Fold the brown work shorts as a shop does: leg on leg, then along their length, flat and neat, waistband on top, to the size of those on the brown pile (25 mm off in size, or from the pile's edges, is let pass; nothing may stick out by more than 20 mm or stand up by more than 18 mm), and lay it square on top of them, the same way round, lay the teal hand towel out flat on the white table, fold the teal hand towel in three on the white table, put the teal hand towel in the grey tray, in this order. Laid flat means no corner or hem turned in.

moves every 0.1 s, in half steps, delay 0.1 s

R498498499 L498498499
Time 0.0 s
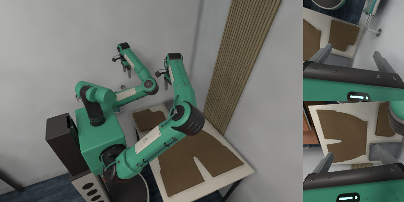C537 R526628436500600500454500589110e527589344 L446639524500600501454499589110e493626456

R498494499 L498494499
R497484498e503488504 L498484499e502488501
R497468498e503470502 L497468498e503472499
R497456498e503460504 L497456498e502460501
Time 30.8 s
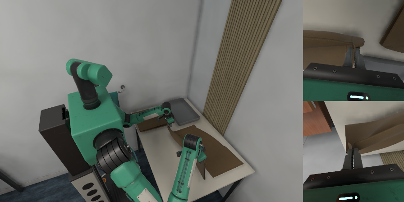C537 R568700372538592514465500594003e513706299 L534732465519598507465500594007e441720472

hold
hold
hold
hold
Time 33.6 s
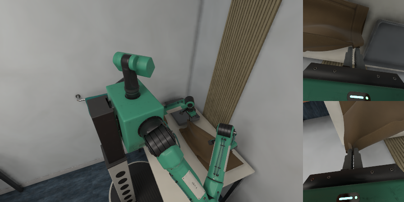C537 R615700390538591514465500594003e560706316 L581732482519598507465500594007e488720490

hold
hold
hold
hold
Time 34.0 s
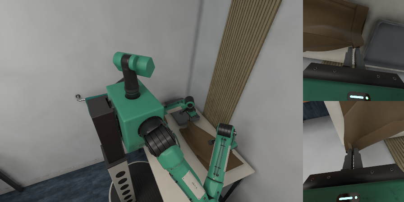C537 R615700390538591514465500594003e560706316 L581732483519598507465500594007e488720490

hold
hold
hold
hold
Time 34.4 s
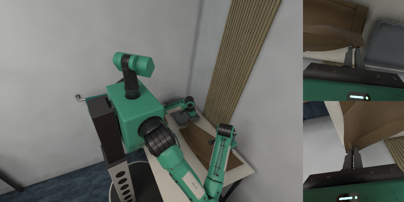C537 R615700390538591514465500594003e560706316 L581732482519598507465500594007e488720490

hold
hold
R499502502e505494496 L497502501499500502500
R501508503499500502500e508488491 L499508502498500503500
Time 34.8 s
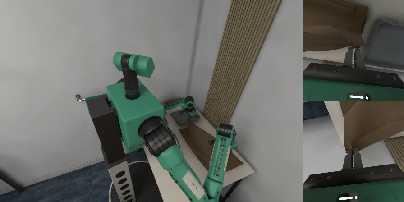C537 R615700390538591514465500594003e560706316 L581732482519598507465500594007e488720490

R503512502498500503500e509486489 L500510500497500505500
R505514503498500503500e510486490 L500510500499500506500
R509516505498500503500e510488490 L499512502499500506500
R511518504500502504500e512486491 L501512503497500505500
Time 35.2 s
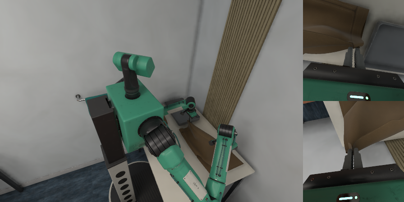C537 R616704390536593513465500594003e562704313 L581735482515599506465500594007e489720489

R513520505500502504500e513484489 L501514503496500507500
R515522506498500503500e511488497 L502514501498500508500
R518524508497500505500 L503514502498500508500
R520526509498500508500 L503514502496502507500
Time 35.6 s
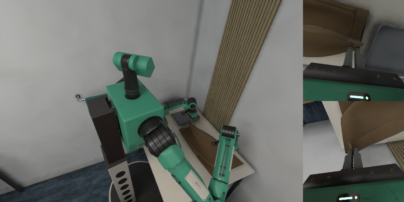C537 R620709391532594512466500594003e564701312 L582738483509600504465500594007e491719489

R528528511498500508500 L503514504495502509500
R533532514495500509500 L505512503497500510500
R537536516496500511500 L507512504497500510500
R541536516496500511500 L507514504497500510500
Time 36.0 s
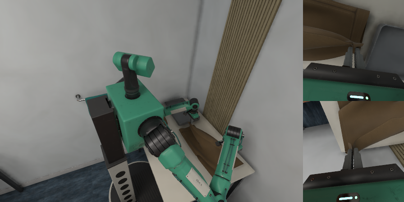C537 R627716394525596509465500594003e567701316 L584742483502600501466500594007e494717488

R541538516496500511500 L507516504497500510500
R540542515496500511500 L509514505495500509500
R540544515494500510500 L509516505494500510500
R537546516495500509500 L509518505495500513500
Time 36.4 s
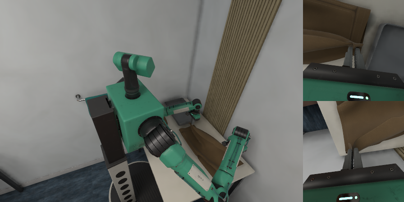C537 R637726398515599506465500594003e571701325 L586745484494600498466500594007e498715488

R536550513496502507500 L509518505495500513500
R534554512497502510500 L507518504495500513500
R533550511497500510500 L508516502495500513500
R528548511496500507500 L507516504495500513500
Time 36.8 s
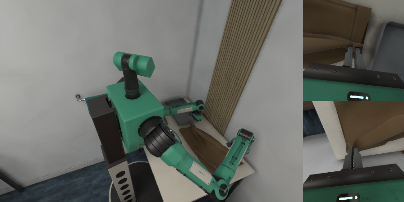C537 R645738401507600503466500594003e575700333 L588750485483598494466500594007e504711488

R524544511497500505500 L507516504496500511500
R518538508497500505500 L505516503497500510500
R515534506497500505500 L503514502498500508500
R513532505498500503500 L503514504496500507500
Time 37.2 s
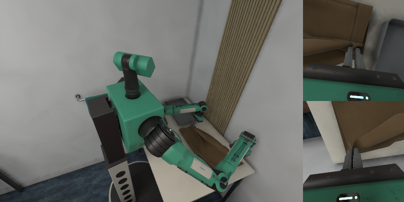C537 R650748403501600501465500594003e578699341 L590754486475596491465500594007e510707487

R511528504499500502500 L503512504496500507500
R509524505499500502500 L502512501498500508500
R507522504498502503500 L502512501498500508500
R505520503 L502510501496500507500
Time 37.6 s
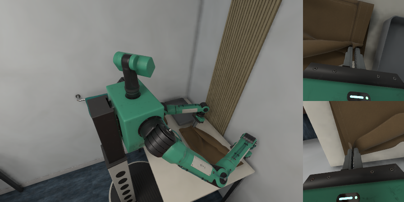C537 R653755404499600500465500594003e579698347 L591757486469594489465500594007e514703486

R503516502499500502500 L501508503497500505500
R502512501 L499506502498500503500
R498506499499500502500 L497504501
hold
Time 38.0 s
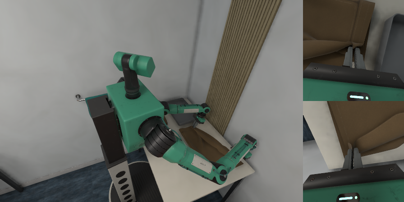C537 R654759404497600499466500594003e580698350 L592760487465593487465500594007e518699486

hold
hold
hold
R488488498499500497500 L491492500501502498500
R474476493501500494500 L484488496503502495500
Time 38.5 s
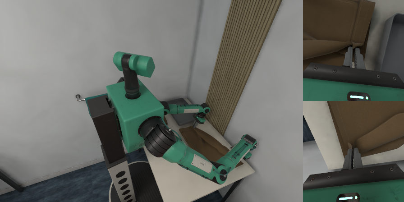C537 R654759404496600499465500594003e580698350 L592760487465593487465500594007e518699486

R466470488502500492500 L478484495505500491500
R466468488502500492500 L476482494503498490500
R463468488501500494500 L476482494503500490500
R460466489501500494500 L475482495503500490500
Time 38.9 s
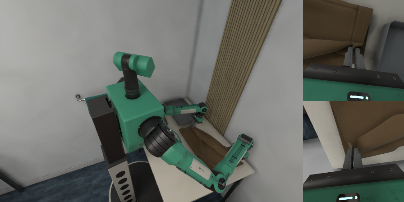C537 R647753401503600500465501594003e576701341 L588756485472595489465500594007e511706486

R459464486500500491500 L475480495504500489500
R456462485500500491500 L474478493504500489500
R454460484502500492500 L473480492504500489500
R453458485503500490500 L470480492505500487500
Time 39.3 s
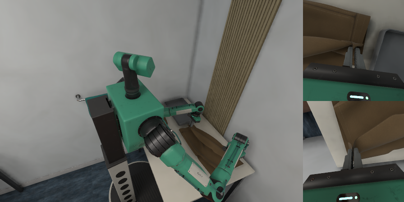C537 R639745398509600501465502594003e571704331 L583752483480598493465500594007e502713487

R453458485501500489500 L471478491505500487500
R450456483500500491500 L471476491504500489500
R450456483502500492500 L468476491505500487500
R450456483503500490500e483494456 L468476491505500487500
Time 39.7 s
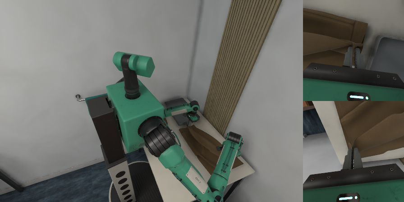C537 R628736395517598503466503594003e565705322 L577747481490599496465500594007e494718486

R448454482501500489500e486492460 L469476490505500487500
R448454482500500491500 L469476490505500487500
R450456483499500493500 L468476491505500487500
R450456483499498493500 L468478491507500488500
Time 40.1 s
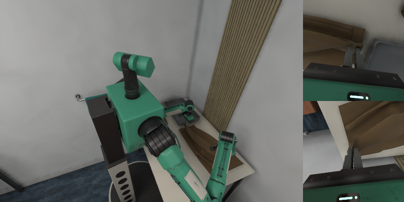C537 R617726391524597505466504594003e561704312 L570742478501600500465500594007e485722486

R450456483500498491500 L471478491506500490500
R450456483500500491500e497478464 L471476491504500489500
R452458483499500493500e512456454 L471478491505500487500
R452460483501500494500e517446450 L470478492505500487500
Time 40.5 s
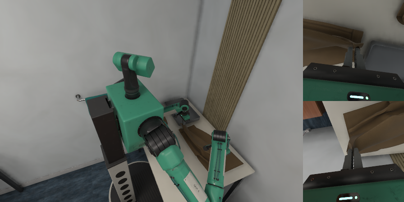C537 R607717387531595505465506594003e559701305 L564737476511599504465500594007e477725486

R454460484501500494500e515450456 L472480493504500489500
R458462486501500494500e516450463 L473480492503500490500
R459464486500500496500e511458472 L474482493503500490500
R461466487498500495500e510464474 L476482494503500490500
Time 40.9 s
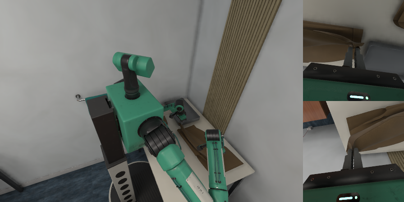C537 R598709383536593506466507594003e562689295 L559733474519598507465500594007e470727486

R465470489498500495500e514460478 L479484493505500491500
R471474491500500496500 L482486495504500493500
R481484494 L488492498
R492492498
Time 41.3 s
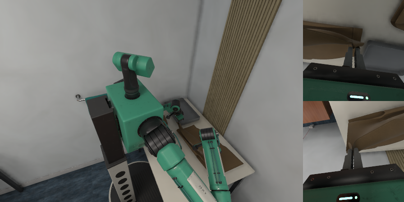C537 R591703381539592506466509594003e564682290 L555730473525596510465500594007e465728487

hold
hold
hold
hold
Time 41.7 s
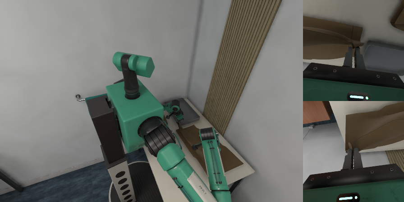C537 R591703381539592506466509594003e563681290 L555730473525596510465500594007e465728487

hold
R497498501
hold
hold
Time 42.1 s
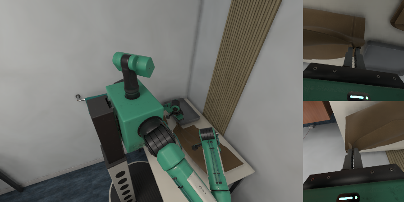C537 R591703381539592506466509594003e563681290 L554730473525596510465500594007e465728487

hold
hold
hold
hold
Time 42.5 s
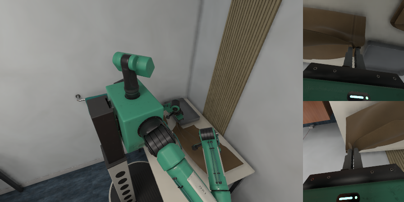C537 R591703381539592506466509594003e563681290 L554730473525596510465500594007e465728487

hold
hold
hold
hold
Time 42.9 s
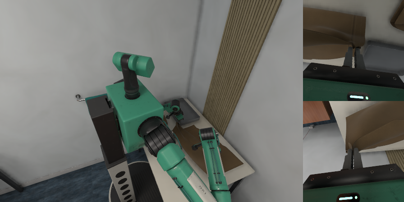C537 R591703381539592506466509594003e563681290 L554730473525596510465500594007e465728487

hold
hold
hold
hold
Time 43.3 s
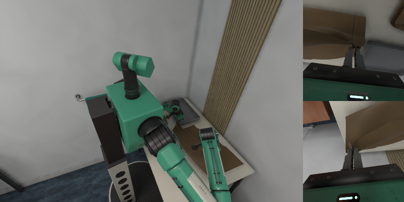C537 R591703381539592506466509594003e563681290 L554730473525596510465500594007e465728487

hold
hold
hold
hold
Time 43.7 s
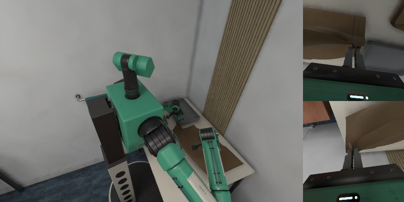C537 R591703381539592506466509594003e563681290 L554730473525596510465500594007e465728487

hold
hold
hold
hold
R507506504499500502500 L503502502499500502500
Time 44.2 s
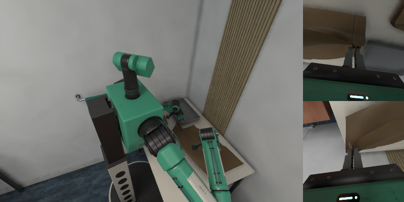C537 R591703381539592506466509594003e563681290 L554730473525596510465500594007e465728487

R518516508498500503500 L509508505497500505500
R524522511499500506500 L512512507495500509500
R525522512499500506500 L515512506497500510500
R528524511499500506500 L515512506497500510500
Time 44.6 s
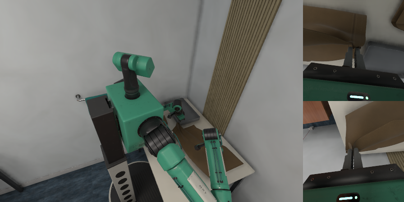C537 R595707382535594505465508593003e564683291 L557733474520598507465500594007e467728486

R528526511499502506500 L512514507496500511500
R530528512500502509500 L514516508496500511500e528488520
R532530513500500509500 L518514508496500511500e531484535
R533532514498500508500 L517516510496500511500e532482534
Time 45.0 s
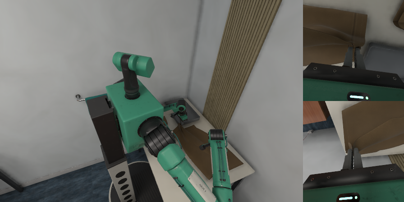C537 R602713385529596504465506594003e565686295 L561736475512599505465499594007e473726488

R533532514498500508500 L517516507493500512500e529482526
R533534514500502509500 L518516508493500512500e529482521
R533534514500502509500 L518518508495500513500e531482518
R536536513497500510500 L518520508495500513500e532484513
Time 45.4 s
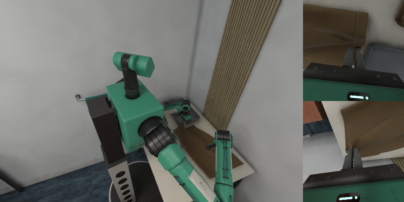C537 R610722388522598503466505594003e567689300 L565740477502600501465500594007e479722494

R538536514499500511500 L518518508493500512500e534484510
R535536515499502511500 L518518508493500512500e533484507
R533538514497502510500 L517518507494500515500e536482506
R536538513496500511500 L517518507494502515500e537480504
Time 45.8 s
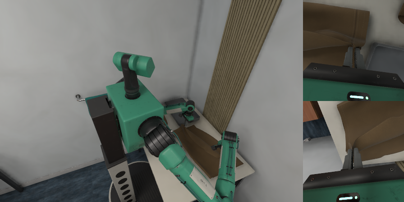C537 R619730391513599501466503594003e570692307 L570745478491600497465500594007e486719496

R536538513497500514500 L518520508494502515500e536480502
R533536514498500512500 L518520508494500515500e538480498
R533536514496500511500 L517518507495500513500e538480498
R533536514496500511500 L515518506495500513500e537476507
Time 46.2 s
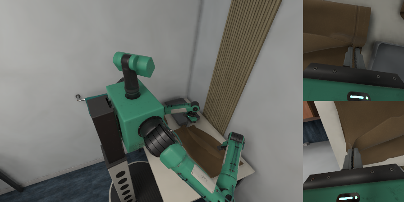C537 R627739394503600499465502594003e573694316 L574750480479597492465500594007e494715496

R530536512496502511500 L515518506495500513500e539470513
R530534512496502511500 L516518509495500513500e538472505
R530532512497500510500 L515516506495500513500e537476495
R526532510497500510500 L513516505495500513500e537476491
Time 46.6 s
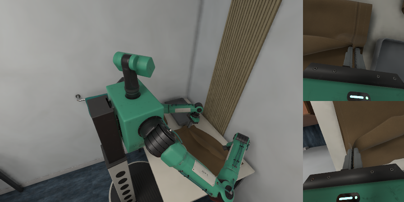C537 R634748397492600496465501594003e577695326 L578754482468594489466500594007e502709498

R526530510497500510500 L513514505494500510500
R525528509498500508500 L510514506495500509500
R522526510498500508500 L510514503497500510500
R520524509498502508500 L510512503497500510500
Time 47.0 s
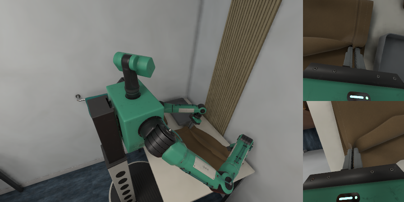C537 R640755399485599494465500594003e581695336 L581758483460591485466500594007e509705496

R518522505499502506500 L507510504496500507500
R510510503498500503500 L503504504498500503500
L497500501
R497496501
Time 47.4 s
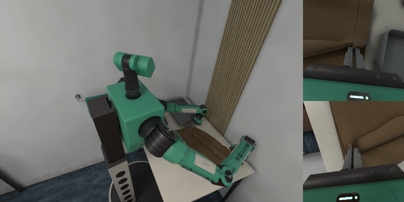C537 R644759400480598493466500594003e583694344 L583760483456588484465500594007e514701494

hold
hold
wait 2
R500496500
hold
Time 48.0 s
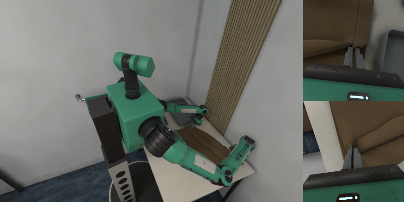C537 R644759400480598493466500594003e583694345 L583760483456588484465500594007e514701494

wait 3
L497498501
R499496502501500498500 L499498502
R501498503 L503498502
R505498503500500496500 L507498504501500498500
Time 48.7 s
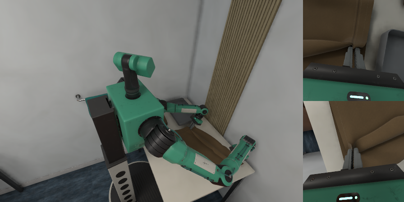C537 R644759400480598493465500594003e583694345 L583760483456588484465500594007e514701493

R509498505501500494500 L510498506
R509498505 L510500506500500496500
R509498505502500497500 L513498505
R509498505501500494500 L514498508502500497500
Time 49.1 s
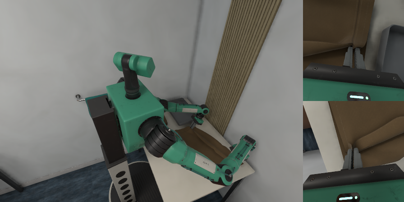C537 R646760401483598494465500594003e583693345 L586761485458589484465500594007e516699493

R510498506502500492500 L514498508502500497500
R510498506 L512500507502500497500
R509498505503500495500 L513498505
R509498505501500494500 L513498505500500496500
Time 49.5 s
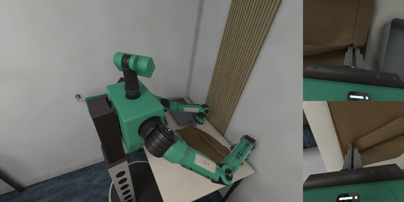C537 R649760402487599495465500594003e584693346 L590761486459590485465500594007e519696492

R509498505501500494500 L513498505
R506496506 L510498506501500498500
R506496506502500497500 L509498505501500498500
L503498504
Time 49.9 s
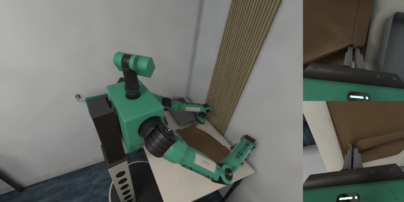C537 R651760403490599496465500594003e584693347 L593761487461591486465500594007e523692491

L499498502501500498500
hold
R498498499
hold
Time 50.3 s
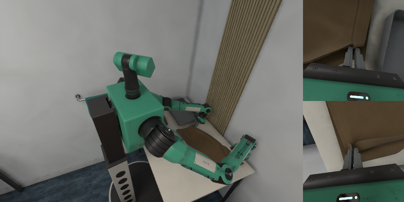C537 R651760404491600497465500594003e584693347 L594761488462591486465500594007e523692491

hold
hold
L495496502
hold
L496496500
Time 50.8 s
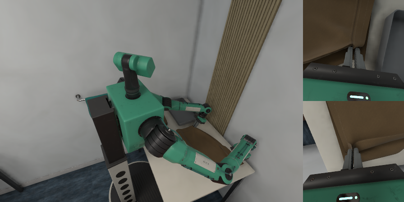C537 R652760404491600497465500594003e584693347 L594761488462591486465500594007e523692491

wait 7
R499498502 L499500502
R499500502 L501502503
R500502500 L503502504
R500504500 L503500502
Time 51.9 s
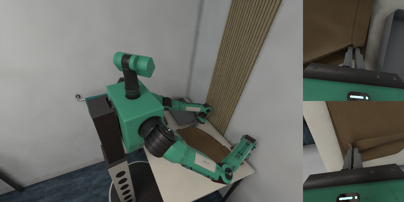C537 R652760404491600497465500594003e584693347 L594761488462591486465500594007e524691491

R501502503 L505500503
R501502503499500497510 L503502504500500500505
R500500500499500497506 L498500503
R499498497 L498498503500500500504
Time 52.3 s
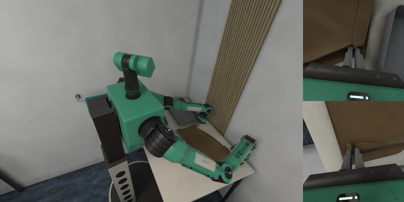C537 R652761404492600497465500594013e584693348 L596762489461591486465500594012e527688489

R499496497501500498507
R501496498501500498515 L496496503499500497508
hold
R500496500501500498508 L494498503500500500508
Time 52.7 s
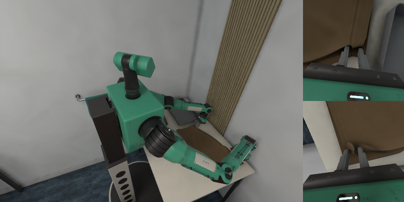C537 R653762403492600497465500594024e584693348 L596762489462591486465500594024e527687489

R499498497 L495496504
R499498497 L498496503
R502494501501500498500 L500494504502500497500
R507490504501500494500 L502492505502500492500
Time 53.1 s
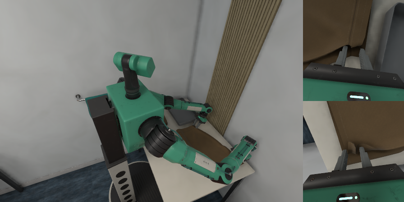C537 R653762403493600498465500594032e584693347 L596762490462591486465500594032e527687490

R510488503502500492500 L505490507503500490500
R507486504504500493500 L508484507504500489503
R507482504504500493500 L508480502504500489500
R507478504502500492503 L505478503505500487500
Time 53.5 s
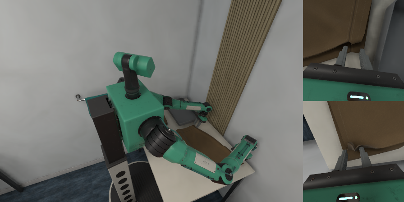C537 R656760404498600500465500594032e584693346 L598760491468594488465500594035e524690492

R505474503503500490500 L505474503506500485500
R503472504504500489505 L500472500505500482500
R500468504505500487500 L499466497506500481500
R498462508505500487500 L501464494508500482504
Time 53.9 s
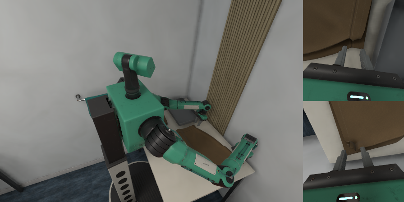C537 R657755404505600502465500594037e584693342 L600755491479597492465500594035e518696496

R498460508505500487500e500494479 L503460490508500482500
R497462510505500487503 L503460490506500481500
R496464507504500489500 L502462492504500484500
R493468508503500490500 L502466492505500487500
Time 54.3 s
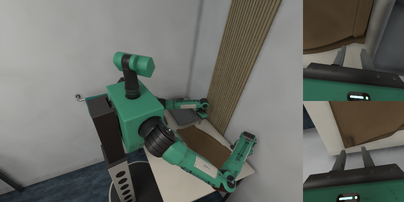C537 R658747406515599506465500594040e583692336 L601747489493600498466500594039e511701499

R495480504 L500480496
hold
hold
L497498501
